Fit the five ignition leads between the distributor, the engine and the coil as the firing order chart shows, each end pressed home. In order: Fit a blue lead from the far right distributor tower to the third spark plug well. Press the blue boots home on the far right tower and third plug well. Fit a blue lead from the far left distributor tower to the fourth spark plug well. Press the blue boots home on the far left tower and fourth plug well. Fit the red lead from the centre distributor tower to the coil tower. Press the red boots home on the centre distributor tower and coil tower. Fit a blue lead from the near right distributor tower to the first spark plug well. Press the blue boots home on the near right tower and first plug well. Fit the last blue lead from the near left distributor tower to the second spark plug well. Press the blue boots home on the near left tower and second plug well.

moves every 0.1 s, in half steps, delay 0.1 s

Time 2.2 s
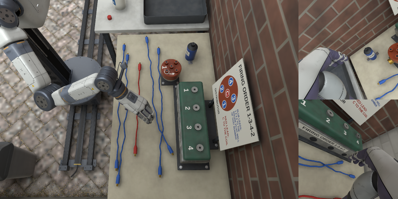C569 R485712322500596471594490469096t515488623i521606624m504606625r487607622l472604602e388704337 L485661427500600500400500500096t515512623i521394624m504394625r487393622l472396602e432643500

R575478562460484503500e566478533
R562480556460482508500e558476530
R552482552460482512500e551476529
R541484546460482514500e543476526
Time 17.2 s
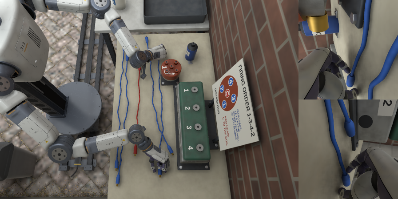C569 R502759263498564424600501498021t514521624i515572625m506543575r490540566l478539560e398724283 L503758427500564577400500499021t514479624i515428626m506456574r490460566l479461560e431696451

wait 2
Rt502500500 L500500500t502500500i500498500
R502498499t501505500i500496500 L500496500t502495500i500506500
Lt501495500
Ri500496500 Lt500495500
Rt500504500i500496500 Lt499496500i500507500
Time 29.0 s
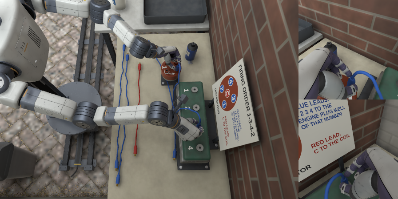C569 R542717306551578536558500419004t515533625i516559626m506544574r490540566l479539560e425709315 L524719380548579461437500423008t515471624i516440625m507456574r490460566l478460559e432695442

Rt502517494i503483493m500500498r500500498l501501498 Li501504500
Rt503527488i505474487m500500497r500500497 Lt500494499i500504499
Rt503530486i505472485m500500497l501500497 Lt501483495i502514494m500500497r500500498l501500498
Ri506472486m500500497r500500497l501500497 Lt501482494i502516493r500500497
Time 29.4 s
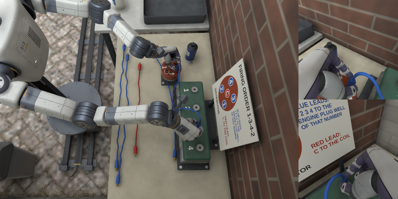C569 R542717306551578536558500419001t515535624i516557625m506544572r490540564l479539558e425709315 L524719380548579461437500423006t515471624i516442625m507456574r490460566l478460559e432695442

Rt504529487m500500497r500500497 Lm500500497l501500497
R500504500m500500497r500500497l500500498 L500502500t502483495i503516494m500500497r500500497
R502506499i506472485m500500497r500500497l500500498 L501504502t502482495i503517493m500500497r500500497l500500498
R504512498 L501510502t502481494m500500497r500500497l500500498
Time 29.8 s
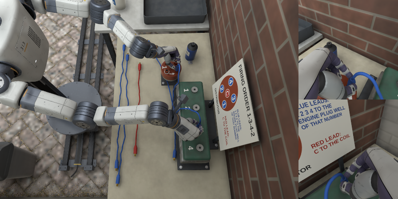C569 R542717306551578536558500419000t515535624i516557625m506544569r490540561l479539555e425709315 L524719380548579461437500423004t515469624i516443625m507456570r490460562l479460556e432695442

R504520500m500500497r500501497l500501498 L503516501i503518493m500500497r500500497l500500498
R504526500 L503522501t502478492i504521491m500500497r500500497l500499498
R504532500m500500497l500501498 L504526498t502475491i505524489m500500497l500499498
R506534500500500504500 L506528498t502472489i505526487m500500497r500499498l500499498e500502500
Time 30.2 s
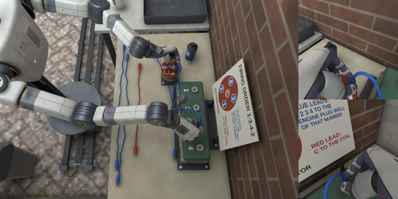C569 R542717306552577536558499419000t516535624i516556625m506544566r491541558l479540552e425709315 L523720380549578461437500423004t516469624i516443625m507456567r490460559l479460554e431696442

R506534500i506472486m500501498r499501499l500501499 Lt502470488i506528486m500500497l500499498
hold
Lt501470488i505527486m500499498r499499499l500499499
Rt502529487m500500499r500502499
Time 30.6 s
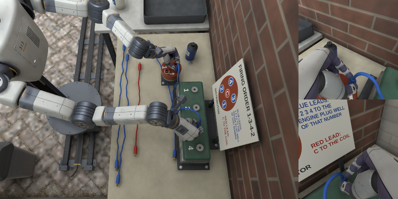C569 R542717306552577536558499419001t516535624i516556625m506545563r490542556l478541551e425709315 L523720380549578460436501423004t517469624i517444625m507455563r490459557l478458551e432695443

L508526499
R508536499 L509528501r500498499
R509540496 L510530504
R510546498 L510536502
R510552498 L512542502
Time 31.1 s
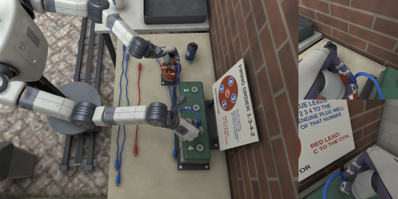C569 R542718305552577536558499419001t517535624i516556625m506545563r490543556l478541551e425709315 L523720380549577460436500423005t518469624i517444625m507454562r490457556l478458551e431696443

R511558500 L511546500
R513562499 L513550499
Lt500469487
hold
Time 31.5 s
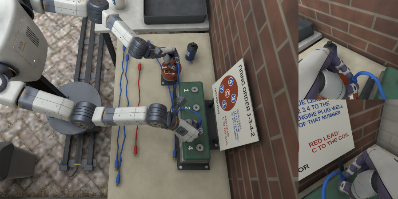C569 R542719305553577536558498419001t519535624i516556625m506545563r490543556l478541551e425710315 L523721381550577460436501423005t520469624i517444624m507454562r490457556l478458551e431696443

hold
L514540498t499466485i505529484
L515532500t500464483i506531482
L514528503i506532482
L515524505
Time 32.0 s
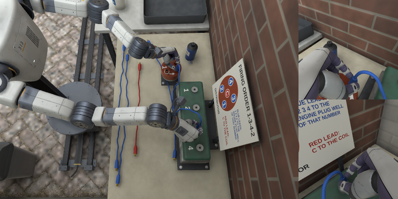C569 R542719305553577536558498419001t519535624i516556625m506545563r490543556l478541551e425710315 L523721381549577460436501423004t521469624i517444624m507455562r490457556l478458551e431696443

Lt499464483
L512526504i507532481
L512532502
L511540500
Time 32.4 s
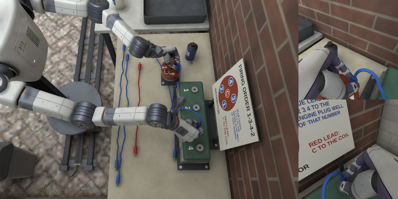C569 R542719305553577536558498419001t519534624i516556625m506545563r490543556l478541551e425710315 L523721381549578460436500423004t522468624i516444625m507455562r490457556l478458551e431696443

L510548498
L509554496
L509554496
hold
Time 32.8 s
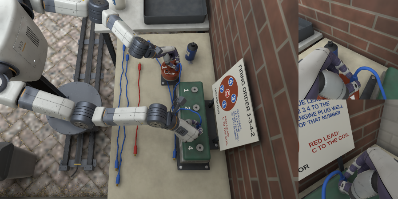C569 R542719305553577536558498419001t519535624i516556625m506545563r490543556l478541551e425710315 L523722382550577460436501423003t525467623i516444624m507455562r490457556l478458551e431697444

R512552504
hold
hold
L510536498
L508524499
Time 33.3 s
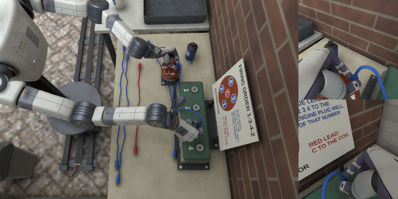C569 R542719305553577536558498419001t519535624i516556625m506545563r490543556l478541551e425710315 L523722382550577460436501423002t526467623i516444624m507455562r490457556l478458551e431697444

L506512498
L504502498t496474489i505525487
L506502498t499491498i502509497
Lt501501500i500499500
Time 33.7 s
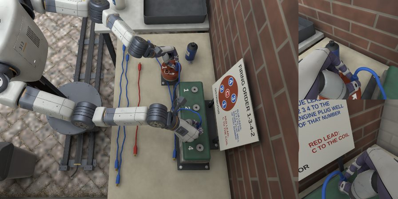C569 R542719305553577536558498419002t519534624i516555625m506545563r490543556l478541551e425710315 L522721382548578461437500423003t525468624i516444625m507455562r490457556l478458551e431697444

Lt501503500i500497500
Lt501504499i499496499
Lt495506500i499492500m500501505r500502503l501502502
Lt492504501m500502507r500502506l500501503
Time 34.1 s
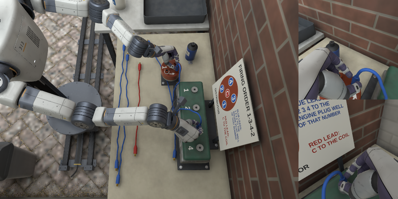C569 R542719305553577536558498419001t519534624i516555625m506545563r490543556l478541551e425710315 L522720382548578461437500423010t525472623i516439624m507455563r490458557l478458551e431697444

Lt491501501m500503506r500501504l501502506
Lm499501505r500500503l500501503
Lt497499500i500499500m499500505r500500502
Lt498499500m499499504l500500502
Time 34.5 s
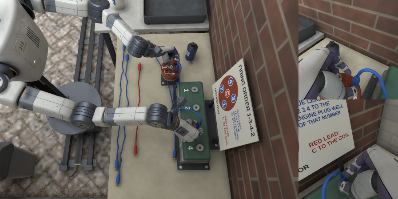C569 R542719305553577536558498419001t519534624i516555625m506545563r490543556l478541551e425710315 L522720382548578461437500423013t517474624i515434625m506457571r490459562l478460556e431697444

Lm500500502r500500502
Lt499500500m500499501r500500502
Lr500500502l500500502
Lr500500502
Lm500500501
L512512497r500501501l501500501
L516514496
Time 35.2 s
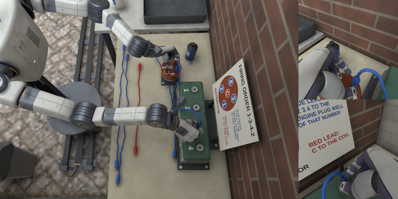C569 R542719305553577536558498419001t519534624i516555625m506545563r490543556l478541551e425710315 L522720382548578461437500423013t515473624i515433625m506457574r490459565l478461559e431697444

L517516495
L516514496
hold
hold
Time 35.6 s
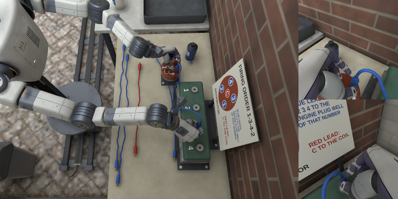C569 R542719305553577536558498419001t519534624i516555625m506545563r490543556l478541551e425710315 L523721382548578461437500423013t515473624i515433625m506457574r490460566l479461560e431697443

hold
L512504493
L513500490
L514494488e504484490
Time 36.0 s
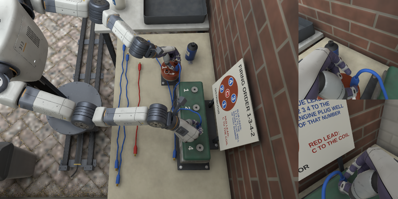C569 R542719305553577536558498419001t519534624i516555625m506545563r490543556l478541551e425710315 L523721381548578461437500423013t515473624i515433625m506457574r490460566l479461560e431696442

L513496490e503486492
L514500492e500490496
hold
hold
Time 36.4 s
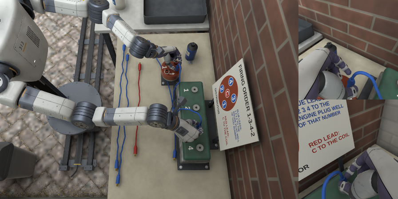C569 R542719305553577536558498419001t519534624i516555625m506545563r490543556l478541551e425710315 L524719380548578461437500423013t515473624i515433625m506457574r490460566l479461560e432694441

hold
Lt500495500i500503500
hold
Lt500495500i500503500
Lt500495500i500503500
Lt499500500i500503500
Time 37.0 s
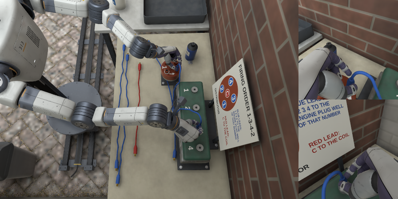C569 R542719305553577536558498419001t519534624i516555625m506545563r490543556l478541551e425710315 L524719380548578461437500423007t515469625i516436625m506457574r490460566l479461560e432694441

Li500504501
Lt499502500i500504501
Lt500501500i500505500
Lt500499499
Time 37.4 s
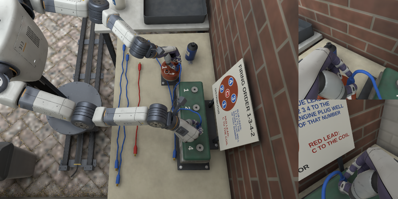C569 R542719305553577536558498419001t519534624i516555625m506545563r490543556l478541551e425710315 L524719380548578461437500423006t515469625i516440626m506457574r490460566l479461560e432694441

Lt501488497i502512496m500500499r500500499l500500499
Lt502480494i503518493m500500497r500500497l500500497
Lt501484496i502514495
L508510499m500500497r500500497l501500497
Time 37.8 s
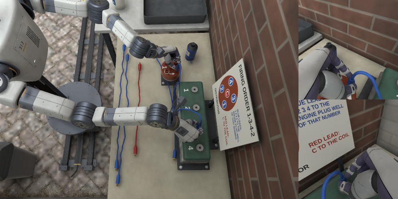C569 R542719305553577536558498419001t519534624i516555625m506545563r490543556l478541551e425710315 L524719380548578461437500423003t515468624i516442626m506456572r490460563l479460558e432694441

L508512499t502485495i503515494m500500497r500500497l501499498
L509518501t502484495m500500497l501499498
L508522499i503516494m500500497r500500497l500500498
L508526499t502480493i503519492m500500497l500500498
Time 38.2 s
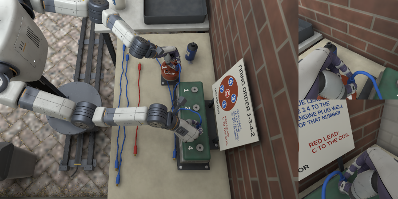C569 R542719305553577536558498419001t519534624i516555625m506545563r490543556l478541551e425710315 L523719380548578461436500423003t516467624i517442626m506456569r490460560l479460555e432695442

L510530498t501477491i503522490m500500497r500499497l500500498
L512530497t501474490i503524489m500500497l500500498
L512530497t501472488i503527486m500500497l500499498
Lt502470487i505529485r499499498
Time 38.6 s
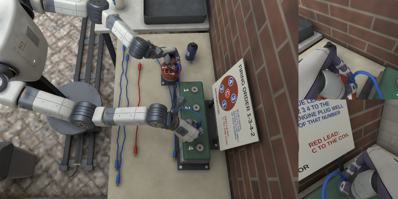C569 R542719305553577536558498419001t519534624i516556625m506545563r490543556l478541551e425709315 L523719380549578460436501423002t516467624i516443625m506456565r490459558l479460552e431695442

Lm500499498l500499499
Lr500499499l500499499
hold
L511532500i506528486r500498499
L512534502
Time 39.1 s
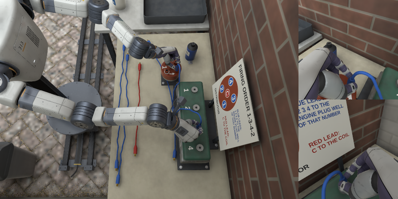C569 R542719305553577536558498419001t519534624i516556625m506545563r490543556l478541551e425710315 L523719380549578460436501423003t516467624i516443625m506455563r490458556l478458551e431695442

L512538502
L511542500
L510546498
L509548496
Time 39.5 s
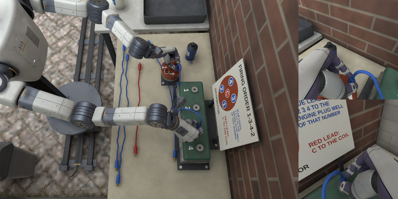C569 R542719305553577536558498419001t519534624i516556625m506545563r490543556l478541551e425709315 L523720380550577460436501423003t518467624i516443625m506455563r490457556l478458551e431696442

L509548496
hold
hold
hold
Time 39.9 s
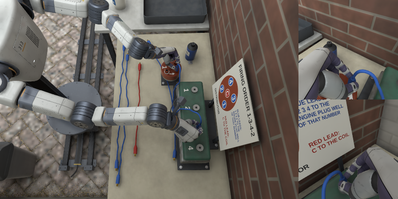C569 R542719305553577536558498419001t519534624i516556625m506545563r490543556l478541551e425709315 L523720380550577460436501423003t520468624i516443625m506455563r490457556l478458551e431696442

R508544503 L512538497
R506534504t499529487i505474486 L512532497
R505524502t499528488i505474487 L512528497
R503516503t500521492i504480491 L510522498t499477492i504521491
